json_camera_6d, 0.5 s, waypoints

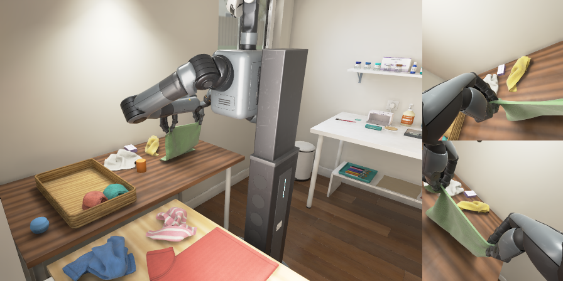R -75 -107 1521, -2 93 35, -84 -20 50, 0, tips 15 35 125, 24 51 125, 6 51 125, -13 47 121. L -217 -58 1389, -2 93 36, 96 12 -25, 0, tips 18 -43 121, 25 -58 125, 6 -56 123, -13 -52 121. Base. Camera 1378, 2 -93 -36
{"right": {"position": [-0.075, -0.107, 1.521], "rotation": [-0.535, 0.290, -0.793, -0.844, -0.204, 0.495], "gripper": 0.000, "thumb": [0.015, 0.035, 0.125], "index": [0.024, 0.051, 0.125], "middle": [0.006, 0.051, 0.125], "ring": [-0.013, 0.047, 0.121]}, "left": {"position": [-0.217, -0.058, 1.389], "rotation": [0.278, -0.344, 0.897, 0.960, 0.120, -0.252], "gripper": 0.000, "thumb": [0.018, -0.043, 0.121], "index": [0.025, -0.058, 0.125], "middle": [0.006, -0.056, 0.123], "ring": [-0.013, -0.052, 0.121]}, "base": [0.000, 0.000, 0.000]}

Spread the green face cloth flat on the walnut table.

{"right": {"position": [-0.071, -0.100, 1.520], "rotation": [-0.535, 0.291, -0.793, -0.845, -0.203, 0.495], "gripper": 0.000, "thumb": [0.019, 0.060, 0.116], "index": [0.023, 0.037, 0.119], "middle": [0.006, 0.044, 0.122], "ring": [-0.013, 0.047, 0.121]}, "left": {"position": [-0.213, -0.051, 1.387], "rotation": [0.278, -0.344, 0.897, 0.960, 0.121, -0.252], "gripper": 0.000, "thumb": [0.019, -0.055, 0.117], "index": [0.024, -0.047, 0.121], "middle": [0.006, -0.053, 0.122], "ring": [-0.013, -0.053, 0.121]}, "base": [0.000, 0.000, -0.001]}
